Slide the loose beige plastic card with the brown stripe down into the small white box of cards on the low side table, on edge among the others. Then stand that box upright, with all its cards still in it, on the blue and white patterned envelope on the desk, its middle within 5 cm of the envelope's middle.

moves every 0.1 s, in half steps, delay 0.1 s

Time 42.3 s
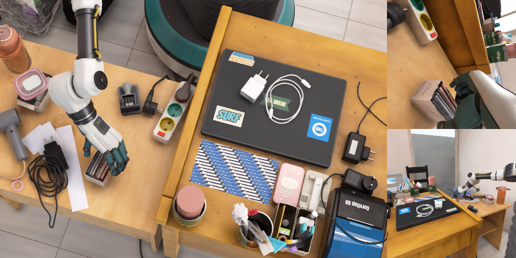C571 R457846350480585451592500461074t515502624i521592626m504591626r487592621l473593607e456780457

R505522504489506507500l500500501
R503508503l500501500
hold
hold
hold
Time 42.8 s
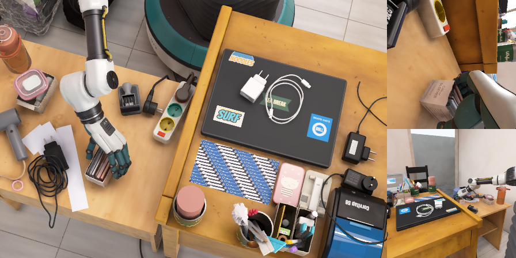C571 R457851350475581447591500458075t515502624i521592626m504592626r487592621l472594607e457782459

hold
hold
R501496503
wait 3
Rt500506500i500497500m500495500r500495500l500491502
hold
Rt500505500i500497500m500495500r500495500l500493501
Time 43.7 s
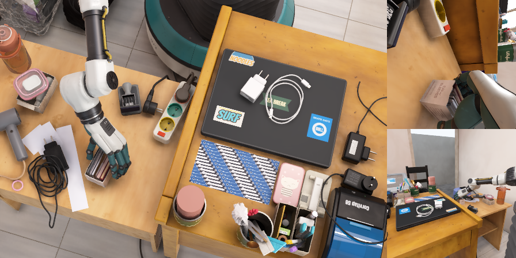C571 R457851350475581447591500458068t515506624i521589626m504588626r487589621l472586609e457782459

Rt500505500i500497500m500495500r500495500l500496500
Rt500505500i500497500m500495500r500495500l500496500
Rt500505500i500497500m500495500r500495500l500496500
Rt500499500i500497500m500495500r500495500l500496500
Rt500499500i500497500m500495500r500495500l500496500
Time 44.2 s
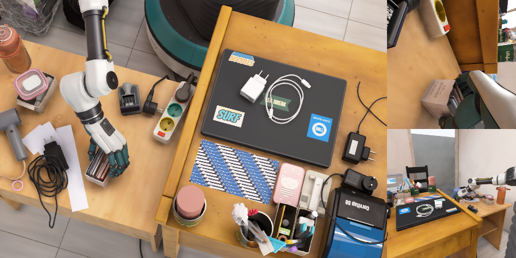C571 R457851350475581447591500458057t515511624i521585626m504581626r487581621l472579609e457782459

Ri500497500m500494500r500495500l500496500
Ri500496500m500494500r500495500l500496500
Ri500496499m500499499r500495500l500496500
Ri500496499r500495500l500496500
Ri500495500r500500501l500495500
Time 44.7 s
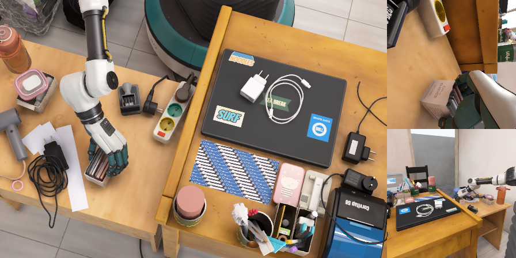C571 R457851350475581447591500458053t515509624i521579625m504576625r487574622l472573609e457782459

Ri500495500r500501500l500495500
Ri500496500l500495500
Ri500495500l500495500
Rt500508500i500498500m500499500r500499500l500505500
Rt501514499i500496499m500498500r500498500
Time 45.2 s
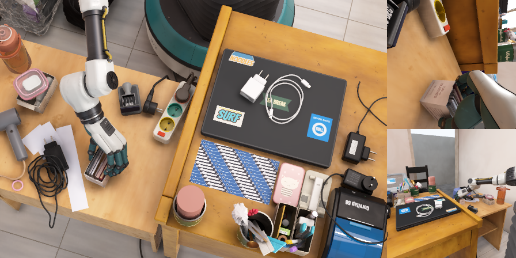C571 R457851350475581447591500458051t515509624i521575625m504576625r487575622l472567610e457782459

Rt501519498i499493499m500496500
Rt501517498r500497499
R501488503t501518498i500489498m500494499l500499500
R501474503t501517498
R504452501t500517498i500489498
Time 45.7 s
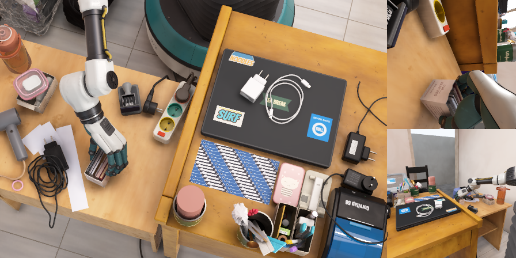C571 R457849350475581447591500458047t516512624i521575625m504575625r487574621l472572609e456781459

R506430502
R523416502500494500500
R549410499500488500500
R565412496499486502500
R570414496499486502500
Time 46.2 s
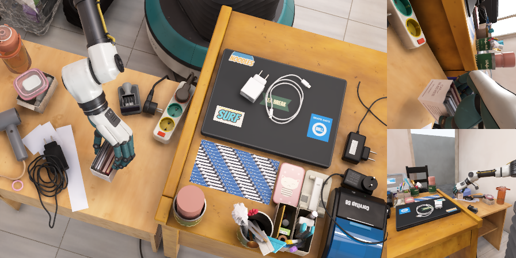C571 R466829349478581445593501464047t516512624i521575625m504575625r487574621l472572609e447769460

R572412497500488500500
R573412497501492498500
R577416499500494500500t499517498
R583424501500494500500
R590440503
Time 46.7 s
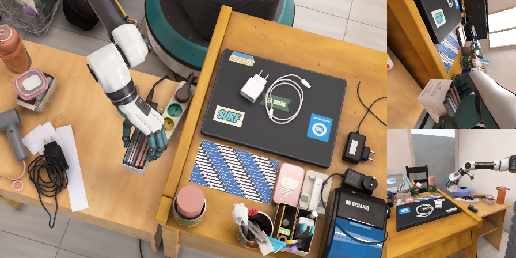C571 R487807348483581444596501472047t516512624i521575625m504575625r487574621l472572609e448766456

R600454505500496500500
R607472503
R608486497
R610496490
R608502480498500499500
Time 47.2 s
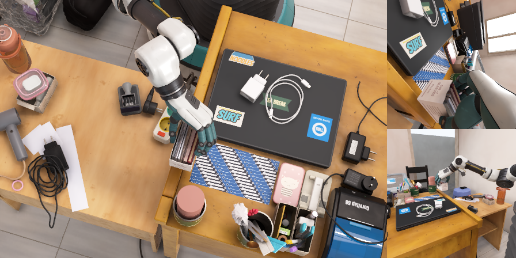C571 R515802347483581444596501473047t515512624i521575625m504575625r487574621l472572609e475789448

R606506473
R602508467
R585520472500498500500
R555540484t498518498r501499500
R525548494
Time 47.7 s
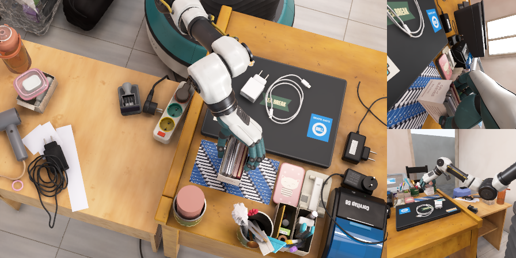C571 R539808339484581444597501474047t515512624i521575625m504575625r487574621l472572609e506795442

R506540500
R501524503
R501508503
hold
Rt501518498
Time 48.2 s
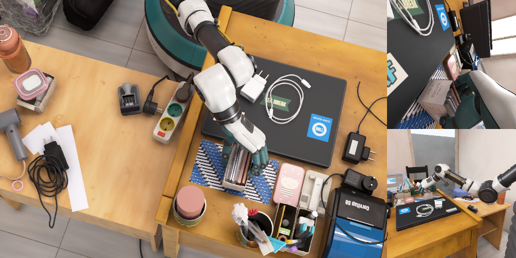C571 R540815339484581444597501474047t514512624i521574625m504575625r488575621l472572609e507797444

hold
hold
hold
R499496502
hold
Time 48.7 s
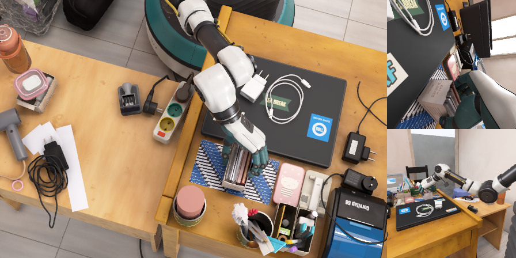C571 R540815339484581444597501474047t514512624i521574625m504575625r488575621l472572609e507797444

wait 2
R499498504497500501500
R499502504496500500500
R500504504496500499500
R500500504496500499500
hold
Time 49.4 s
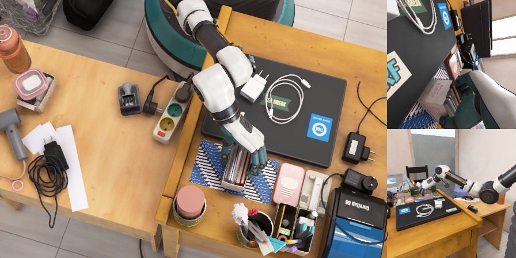C571 R540816339485580442597500474047t514512624i521574625m504575625r488575621l472572609e506799445

Rt502518497r500498500
hold
R501496503
hold
hold
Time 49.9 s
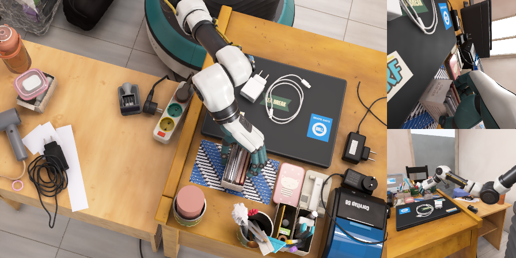C571 R539816339485580441597500474047t516512624i521575625m504575625r488574622l472572609e506799445

hold
R503496503
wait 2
Rt500517498m500494498
hold
Rt500509499i500495499m500497499r500499500
Rt500501500i500501500m500500501r500501500
Rt500498500i500502500m500503500r500502500l500502500
Rt500496500i500504500m500504500r500505500l500505500
